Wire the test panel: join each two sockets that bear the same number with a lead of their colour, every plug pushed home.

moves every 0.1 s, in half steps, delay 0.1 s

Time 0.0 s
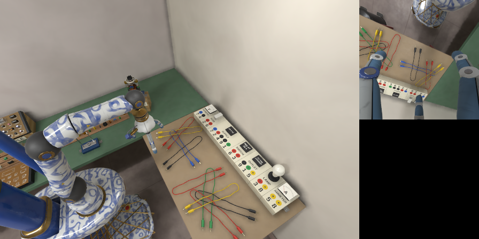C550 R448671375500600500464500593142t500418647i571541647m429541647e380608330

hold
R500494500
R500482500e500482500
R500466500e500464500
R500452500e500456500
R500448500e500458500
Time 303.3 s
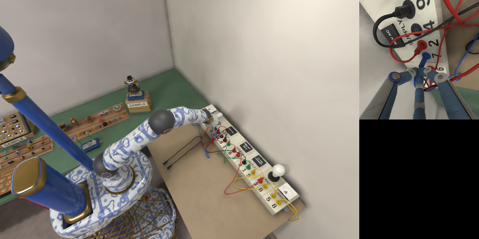C550 R535728435532584544409515539000t500492648i505503648m493505649e471625361

Ri491495495m510493494
Rt500508496i490494494m511492493
Rt500509496m512492493
Rt500511495i487493492m514490491
R500508500t500515492i482490488m519487487
R500514500i482489487m520487486
R498516499497498501500t500512493i485491490m517489489
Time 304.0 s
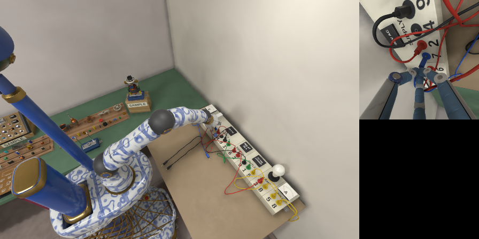C550 R535729435532584544409515539000t500493647i504503647m494505648e471625362

R498512499496498500500t500508496i491494494m511492493
R498512499488498500500t500507497i491494495
R498514499479496500500
R497516501478496499500t500509496i490494494m512493493
R496516500479496500500t500508496i491494494m512495494
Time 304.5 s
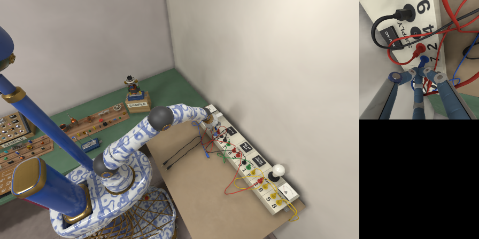C550 R535730435532587537408519534000t500493648i504502647m493503648e470625366

R498520499
R501526498
R502530501
R502530501
R500530500496500503500
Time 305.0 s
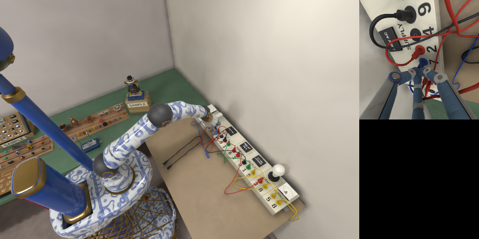C550 R535732435532589532408522532000t500492648i504503647m492500648e469626371

hold
R501530498
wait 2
R501516498
R502504501m512497495
R502502501t500504497i497497497m507500497
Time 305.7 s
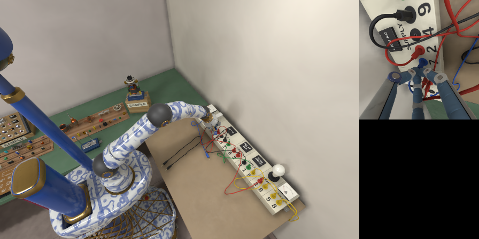C550 R534732435532589531408522532000t500492648i504503647m492500647e469626371

R501500498t500496499i505502499m498505499
R499494497t500491499i511505499m492508499
R497488496t500490500i510505500m492509500
R497488498m492507500
Rm497503501
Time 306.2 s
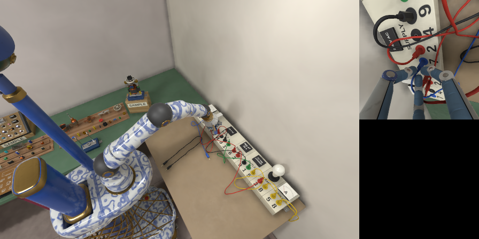C550 R534731434531590530408522531014t500484647i512507646m487507646e468625370

R500500500i502501500m499501500
hold
Rt500501500
R498496499
R492474493497498501500
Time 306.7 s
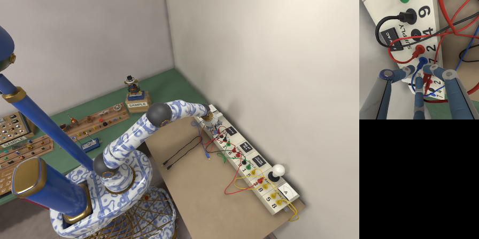C550 R534730434531590530408521531021t500481647i516509646m484509646e468625370

R483450489493496501500e476464494
R475446484482486504500e473466499
R469452481468476508500
R468464480462472511500
R466474479460470510500
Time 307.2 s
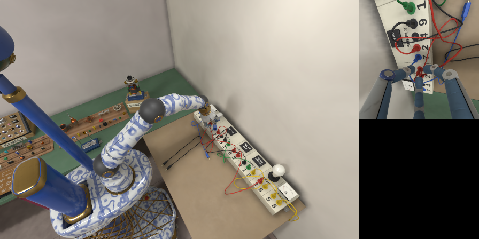C550 R528718430525595518404522515021t500482647i516509647m484510646e463618370

R464482478458470509500
R464490478457470511500
R464498478457470511500
R464504478458470509500
R466512479458470509500
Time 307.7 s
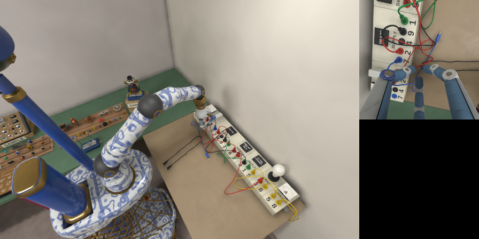C550 R518715423516598486403513480021t500482647i516509647m484510646e460618376

R470520479457470511500
R478528481457470511500
R485536482458470509500
R492544486458470509500
R496548486458470509500
